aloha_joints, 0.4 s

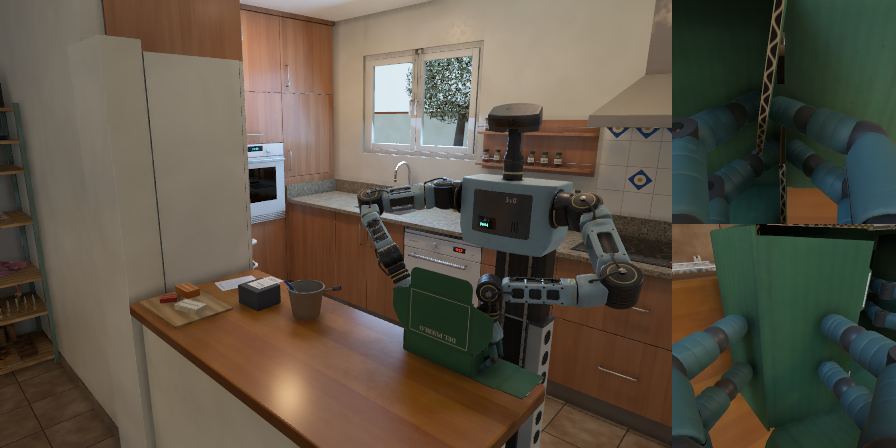R joints 80 55 -108 112 102 -40 -47, 406 -86 1016, -1 59 -81, -1 81 59, 46, tips 19 -31 131, 19 31 131, -19 33 131, -19 -31 131. L joints 53 40 -79 106 60 -85 -25, 410 125 957, 0 0 -100, 0 100 0, 0, tips 18 -3 122, 19 -17 129, -19 -8 128, -19 8 128. Torso joints 862. Base. Camera 1491 661 1627, -67 -70 -23, -72 69 -1
[0.931, 0.690, -1.377, 1.846, 1.040, -1.479, -0.441, 0.00, 0.018, -0.003, 0.122, 0.019, -0.017, 0.129, -0.019, -0.008, 0.128, -0.019, 0.008, 0.128, 1.404, 0.966, -1.882, 1.956, 1.779, -0.693, -0.821, 0.41, 0.019, -0.031, 0.131, 0.019, 0.031, 0.131, -0.019, 0.033, 0.131, -0.019, -0.031, 0.131, 0.862, 0.000, 0.000, 0.000]

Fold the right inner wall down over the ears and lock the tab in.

[0.929, 0.688, -1.381, 1.841, 1.037, -1.477, -0.441, 0.00, 0.019, -0.008, 0.119, 0.019, -0.008, 0.126, -0.019, -0.004, 0.127, -0.019, 0.003, 0.126, 1.504, 0.812, -1.958, 1.950, 1.557, -0.839, -0.503, 0.34, 0.019, -0.029, 0.131, 0.019, 0.025, 0.131, -0.019, 0.026, 0.131, -0.019, -0.028, 0.131, 0.862, 0.000, 0.000, 0.000]
